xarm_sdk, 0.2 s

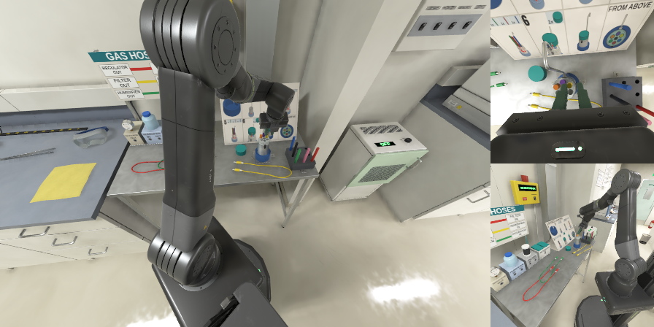R 240 -532 166, 27 -20 -94, -60 -80 0, 18. Base. Camera -114 -54 664, 46 -43 -78, -68 -73 0
arm.set_servo_cartesian([240.2, -532.5, 166.5, 180.0, -19.8, -36.6])
arm.set_gripper_position(142)
base.move(0.0, 0.0, 0.0)

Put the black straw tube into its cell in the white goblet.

arm.set_servo_cartesian([210.5, -548.2, 169.6, 180.0, -19.8, -36.6])
arm.set_gripper_position(165)
base.move(0.1, 0.0, 0.0)
